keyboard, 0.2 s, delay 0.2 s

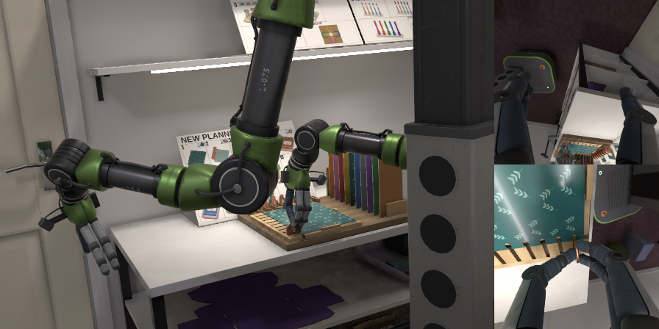R 90 450 1362, -12 97 -23, 44 -15 -89, 0, tips 0 -7 143, 12 8 146, -12 8 146. L -353 402 1087, 17 98 11, -56 0 83, 126, tips 0 75 145, 12 -74 147, -12 -74 147. Base. Camera 1295, -2 21 98, 100 8 0

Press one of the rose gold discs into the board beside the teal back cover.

R> w1 k3 j1 thumb 0 -20 12 index 0 18 10 middle 0 18 10
